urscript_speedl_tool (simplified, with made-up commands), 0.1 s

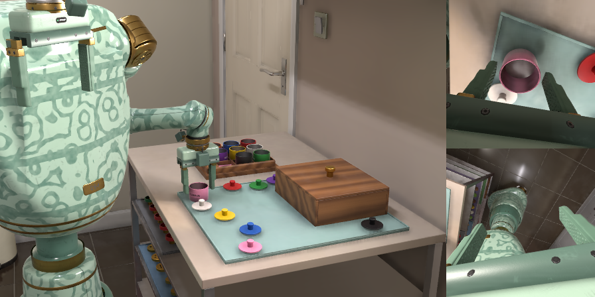R -254 191 854, 0 100 0, -57 0 -82, 110. L -75 625 1518, 1 100 -1, 91 0 42, 69. Base. Camera 670, 0 32 95, 100 1 0

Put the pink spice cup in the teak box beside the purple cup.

right: speedl(in_tool([0.000, 0.000, 0.000, 0.00, 0.00, 0.00]), a=5)
right: rq_move(0)
left: speedl(in_tool([0.000, 0.000, 0.000, 0.00, 0.00, 0.00]), a=5)
left: rq_move(95)
set_base([0.000, 0.000, 0.00])
